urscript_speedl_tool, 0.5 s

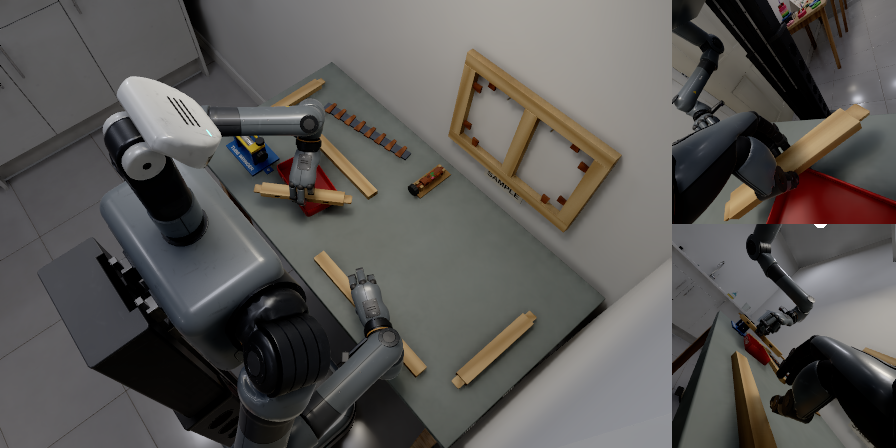R 3 1165 477, -7 74 67, -23 -66 71, 25, tips 16 26 123, 25 67 124, 6 67 124, -13 40 67. L -146 1136 744, -1 100 1, 19 -1 98, 29, tips 18 -25 123, 26 -70 125, 6 -70 124, -14 -43 56. Base. Camera 1226, -4 87 49, 100 5 0

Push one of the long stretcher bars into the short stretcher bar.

speedl(in_tool([0.000, 0.000, 0.000, 0.00, 0.00, 0.00]), a=5) # right
rq_move(187) # right
set_thumb([0.000, 0.000, 0.000]) # right
set_index([0.000, 0.000, 0.000]) # right
set_middle([0.000, 0.000, 0.000]) # right
set_ring([0.000, 0.000, 0.000]) # right
speedl(in_tool([-0.157, -0.030, 0.002, 0.00, -0.01, -0.68]), a=5) # left
rq_move(218) # left
set_thumb([0.000, 0.000, 0.000]) # left
set_index([0.000, 0.000, 0.000]) # left
set_middle([0.000, 0.000, 0.000]) # left
set_ring([0.000, 0.000, 0.000]) # left
set_base([0.000, 0.000, 0.000])
